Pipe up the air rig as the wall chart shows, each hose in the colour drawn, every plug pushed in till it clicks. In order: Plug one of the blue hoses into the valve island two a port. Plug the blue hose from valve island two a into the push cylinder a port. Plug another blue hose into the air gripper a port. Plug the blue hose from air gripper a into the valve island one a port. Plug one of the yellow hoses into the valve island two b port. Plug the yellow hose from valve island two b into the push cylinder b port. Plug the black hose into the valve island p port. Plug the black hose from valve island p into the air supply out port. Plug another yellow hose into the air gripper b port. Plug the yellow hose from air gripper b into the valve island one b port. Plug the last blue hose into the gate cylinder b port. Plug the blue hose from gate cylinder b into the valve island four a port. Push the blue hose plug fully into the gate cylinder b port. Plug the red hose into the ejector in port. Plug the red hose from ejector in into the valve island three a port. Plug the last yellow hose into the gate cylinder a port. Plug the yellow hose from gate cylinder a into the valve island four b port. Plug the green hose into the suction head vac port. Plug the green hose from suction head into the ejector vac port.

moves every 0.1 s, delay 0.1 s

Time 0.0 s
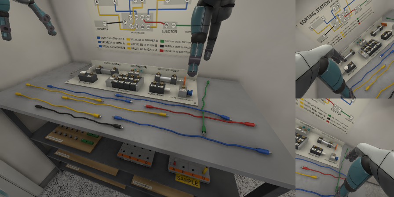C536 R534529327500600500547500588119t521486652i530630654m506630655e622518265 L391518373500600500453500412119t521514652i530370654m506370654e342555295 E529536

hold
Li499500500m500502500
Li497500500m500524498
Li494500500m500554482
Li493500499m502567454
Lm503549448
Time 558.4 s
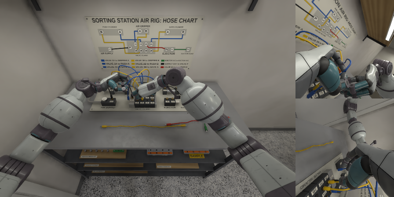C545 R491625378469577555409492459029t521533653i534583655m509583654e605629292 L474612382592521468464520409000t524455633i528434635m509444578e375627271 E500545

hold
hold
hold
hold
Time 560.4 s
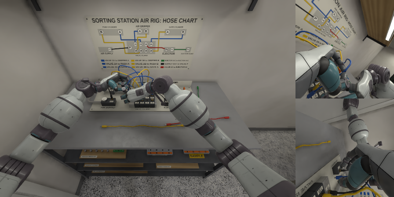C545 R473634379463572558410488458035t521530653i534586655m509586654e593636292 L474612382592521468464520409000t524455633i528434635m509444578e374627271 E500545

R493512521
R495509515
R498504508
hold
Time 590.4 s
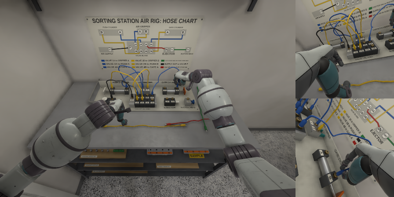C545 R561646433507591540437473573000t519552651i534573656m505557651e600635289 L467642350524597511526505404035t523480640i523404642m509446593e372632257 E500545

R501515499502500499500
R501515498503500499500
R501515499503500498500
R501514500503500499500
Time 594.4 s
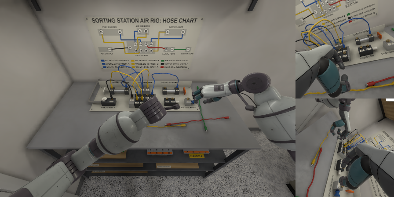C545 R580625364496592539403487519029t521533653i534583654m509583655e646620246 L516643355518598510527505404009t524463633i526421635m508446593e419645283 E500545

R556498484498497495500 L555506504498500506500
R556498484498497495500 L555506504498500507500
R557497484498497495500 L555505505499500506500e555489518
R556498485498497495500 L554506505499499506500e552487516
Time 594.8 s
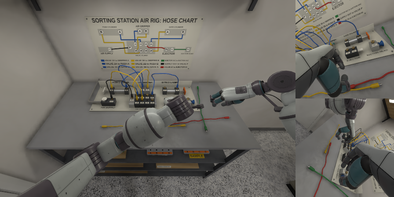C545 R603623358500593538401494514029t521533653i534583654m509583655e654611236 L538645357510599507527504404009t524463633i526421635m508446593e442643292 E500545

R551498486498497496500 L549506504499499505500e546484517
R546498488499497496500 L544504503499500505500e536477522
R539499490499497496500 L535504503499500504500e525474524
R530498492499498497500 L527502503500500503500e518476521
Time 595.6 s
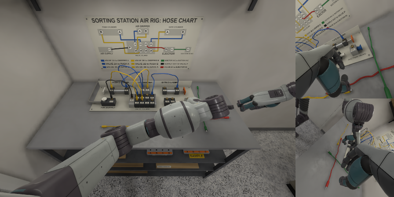C545 R633622349504593536400501507029t521533653i534583654m509583655e660603227 L566649359498600505527506404009t524463633i526421635m508446593e466629306 E500545

R500500500500500499500
hold
L501506500e498499502
L502518500e494496505
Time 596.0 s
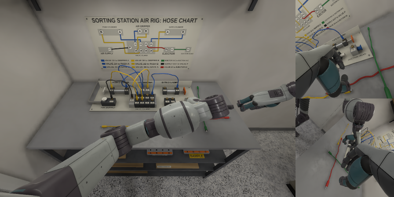C545 R633622349505593536400502507029t521533653i534583654m509583655e660602227 L566649359498600505527506404009t524463633i526421635m508446593e466629306 E500545

L502529500e491493508
L503534500e490489511
L502534500499500499500e491488512
L502531500e493489511
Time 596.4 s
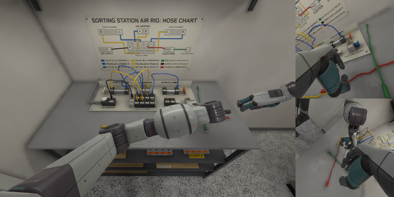C545 R633622350505593536400503507029t521533653i534583654m509583655e660602227 L567659359498600506527506404009t524463633i526421635m508446593e464626309 E500545

L501525500e495491508
L500519500e497494506
L499512500e498496504
hold
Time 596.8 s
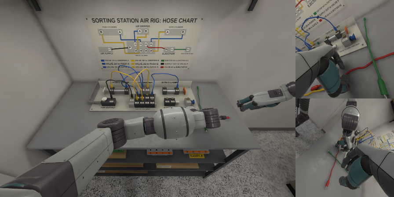C545 R633622350505593536400503508029t521533653i534583654m509583655e660602227 L567669360499600505527505404009t524463633i526421635m508446593e461623312 E500545

L500501500
hold
hold
hold
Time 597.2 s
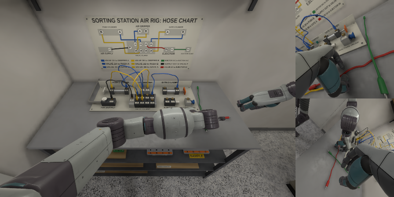C545 R633622349505593536400502507029t521533653i534583654m509583655e660602227 L567671360499600505527505404009t524463633i526421635m508446593e461622313 E500545

L500502500e500495504
L500504500e500491507
L500500500t500501501e500502499
hold
hold
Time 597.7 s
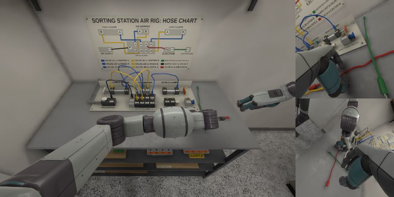C545 R633622350505593536400503507029t521533653i534583654m509583655e660602227 L567671360499600505527505404009t524463633i526421635m508446593e461621314 E500545

hold
hold
hold
Le501496502
L500502500e500493505
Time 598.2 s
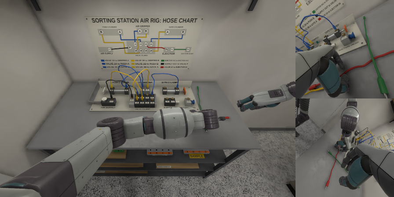C545 R633622349505593536400502507029t521533653i534583654m509583655e660602227 L567671359499600505527505404009t524462633i526421635m508446593e461622313 E500545

hold
L500502500
Lt500501501
hold
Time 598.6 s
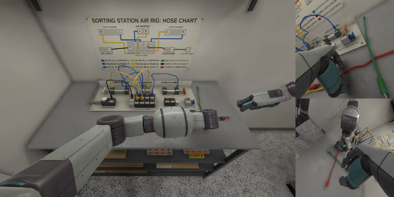C545 R633622350505593536400502507029t521533653i534583654m509583655e660602227 L567671360499600505527505404009t524462633i526421635m508446593e461620314 E500545

hold
L500503500e501497503
Le500494505
hold
Lt500502502
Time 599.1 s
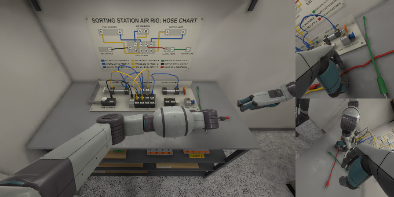C545 R633622350505593536400503507029t521533653i534583654m509583655e660602227 L567671360499600505527505404009t524462633i526421635m508446593e461619315 E500545

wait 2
Rt500496500i500504500m500504500 Lt500498501i500503501
Rt500493500i500507500m500507500 Lt500496500i500504500
Rt500492500i500507500m500507500 Li500505500
Rt500495500 Li501505500
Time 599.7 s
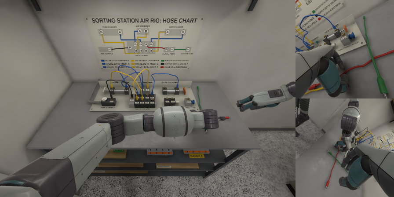C545 R633622350505593536400503507035t521530653i534586654m509586655e660602227 L567671359499600504527504404006t524461633i526423635m508446593e461618316 E500545

Lt500498500i500504500
L500503500t500498501i500504501
Lt500497501i500504501
Lt500497501i500504501
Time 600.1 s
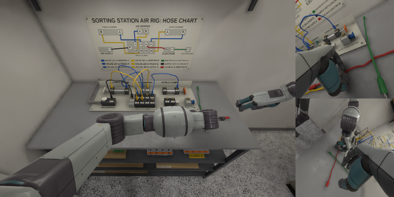C545 R633622349505593536400502507044t521526653i534590654m509590655e660602227 L567671359499600505527505404001t524458633i527428635m508446593e461619316 E500545

Lt500496500i500505500
Lt500496500i500505500
Lt500496500
Lt500496500i500504500
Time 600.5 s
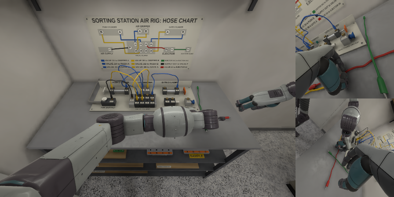C545 R633622350505593536400503507044t521526653i534590654m509590655e660602227 L567671360499600505527505404000t524454633i528433635m509446593e461619316 E500545

Lt500496500i500504500
Lt501496498i501504498m500500499
Lt502487493i503512493m500500496
Lt503479487i504519487
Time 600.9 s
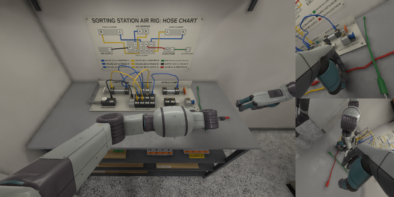C545 R633622350505593536400503507044t521526653i534590654m509590655e660602227 L567671360499600505527505404000t524453634i528434636m509446593e461618316 E500545

Lt503477486i504522485m500500496
Lm500500496
L500495500i504521486m500500496e500491507
L499480500m500500496e498477516
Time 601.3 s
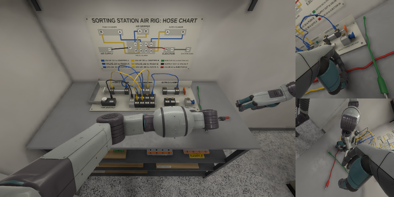C545 R633622349505593536400502507044t521526653i534590654m509590655e660602227 L567671359499600505527505404000t524453633i528434635m509445588e461619316 E500545

L496467500500500498500m500500496e491476517
L493461500499501493500t504477486i505521485m500500496e481485511
L489466498498503488500m500500496e469497504
L487468499498504484500m500500496e459502500
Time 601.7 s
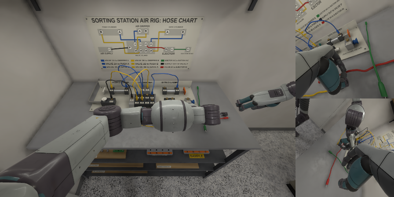C545 R633622349505593536400502507044t521526653i534590654m509590655e660602227 L566660359503600505527504404000t524453634i528435635m509445583e456611321 E500545

L486468499498504482500m500499497e455505496
L485468499498504480500e453507494
L485466499498505480500e453507491
L484466499498505480500e457514484
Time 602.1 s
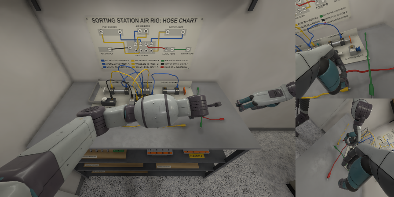C545 R633622349505593536400502507044t521526653i534590654m509590655e660603227 L562646358528596502521496402000t524453634i528435636m509445579e439613320 E500545

L485466498497504480500
L484470498497504480500
L484471499498505480500
L482475499498505480500
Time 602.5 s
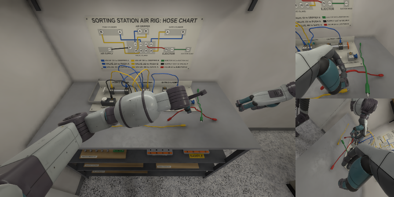C545 R633622349505593536400502507044t521526653i534590654m509590655e660603227 L557632357553585497513488402000t524453634i528435636m509444579e422617314 E500545

L480478498498504479500e458510476
L478480497498504479500e457509473
R493503503 L477482497498504480500e458508471
R482509510 L477485498498505480500
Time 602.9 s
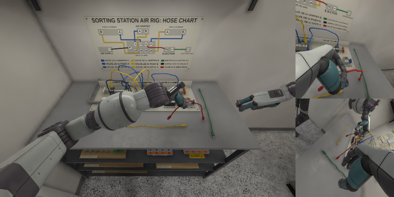C545 R633622349505593536400502507044t521526653i534590654m509590655e660603227 L550621356574567491502484401000t524453634i528435636m509444579e406621304 E500545

R470516516 L477491500498505479500
R462519521 L478495504498505479500
R458520523501500500500 L479503513498504483500t504476485
R456521523 L480513527498502489500
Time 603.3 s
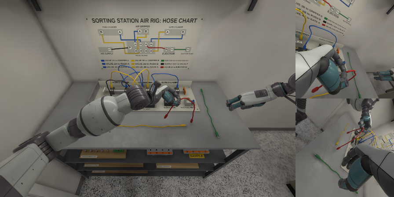C545 R623627355505593536400503508044t521526653i534590654m509590655e658605233 L541616356588544484491483402000t524453634i528435636m509444579e391624292 E500545

R458521522501500501500 L483522537499501494500e488490501
R461519521 L488526539e494488508
R467516518 L491525535
R473513514 L493521528i505522485
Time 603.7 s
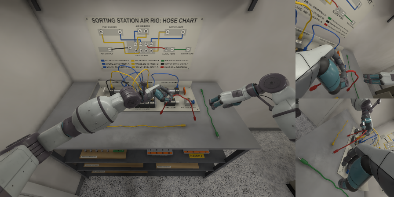C545 R605635364505593536400502508044t521526653i534590654m509590655e652612243 L535622368592534481486483402000t524453634i528435636m509444579e385620291 E500545

R482508509 L495514518
R491504504 L498507508
hold
Li505522484
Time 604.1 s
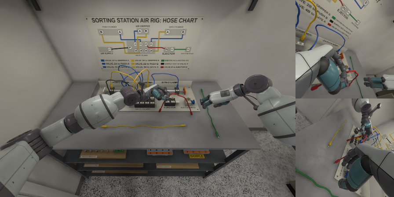C545 R597639369505593536400502508044t521526653i534590654m509590655e649616247 L532628376592534481486483402000t524453634i528435636m509444579e386618293 E500545

hold
L500500500500499500500
hold
R500499500
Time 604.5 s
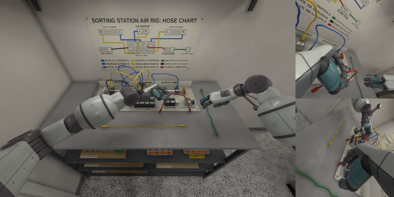C545 R597639369505593537400502508044t521526653i534590654m509590655e648616248 L532628377592534482487483402000t524453634i528435636m509444579e386619293 E500545

L501500500
hold
hold
hold
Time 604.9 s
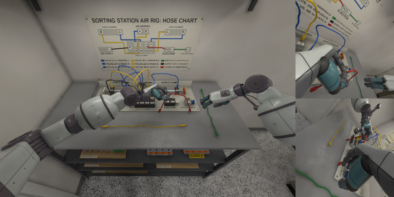C545 R597639369505593537400502508044t521526653i534590654m509590655e648616248 L532628377592534482488483402000t524453634i528435636m509444579e386619293 E500545

hold
R489506498504499496500
R477512496508498492500
R467517493510497488500
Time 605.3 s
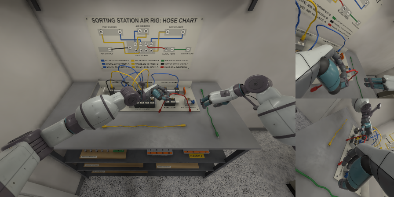C545 R596639369506592538400504507044t521526653i534590654m509590655e648616247 L532628377592534482488483402000t524453634i528435636m509444579e386619293 E500545

R465517494512496487500e492513493
R466520496512495487500e489516494
R469522500511495488500
R476522510508497492500
